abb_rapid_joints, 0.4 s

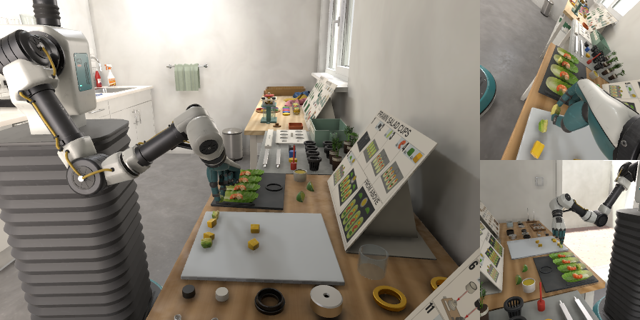R joints 25 11 98 46 -103 -55, 492 -190 65, 0 0 -100, 34 94 0, 9, tips 15 30 124, 15 63 125, 7 45 63, -10 43 56, -22 42 51. Torso joints 347. Base. Camera 550 -981 434, 0 95 -32, 100 -1 -2
MoveAbsJ [25.2,10.8,98.4,46.5,-102.9,-54.7], vmax, fine, tool0;
g_MoveTo 9.1;
Set_thumb [15.4,29.7,124.2];
Set_index [15.3,62.9,125.2];
Set_middle [6.8,44.9,62.5];
Set_ring [-9.8,42.7,55.9];
Set_little [-22.1,41.6,50.6];
Set_torso [346.7];
Set_base [0.0,0.0,0.0];

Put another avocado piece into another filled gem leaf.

MoveAbsJ [29.6,-4.0,90.6,34.3,-106.3,-64.8], vmax, fine, tool0;
g_MoveTo 0.0;
Set_thumb [16.2,40.8,121.3];
Set_index [16.9,52.1,122.2];
Set_ring [-9.9,42.9,55.8];
Set_little [-21.7,41.6,50.5];
Set_base [-0.1,-0.1,0.0];
